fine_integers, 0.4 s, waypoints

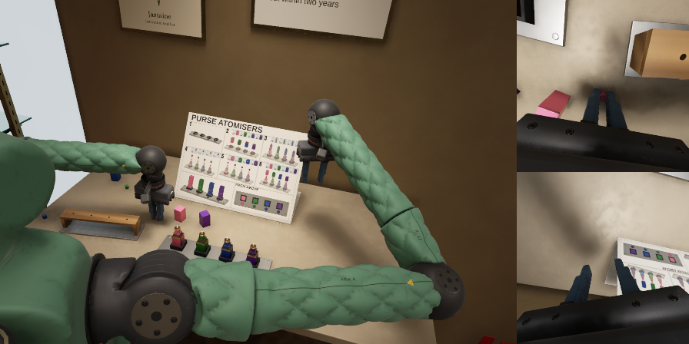R 529 -665 1032, 0 0 -100, 0 100 0, 40. L 589 -188 866, 0 0 -100, 40 91 0, 12. Base. Camera -342 -317 1638, 82 -17 -54, -16 -99 6
52870,-66471,103219,14,31395,23,4020,58935,-18783,86577,-6484,-30706,-30,1188,0,0,0

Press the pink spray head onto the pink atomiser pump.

52862,-66454,103250,92,31463,9,4020,57635,-19493,91811,-6494,-30764,104,0,4,-54,0
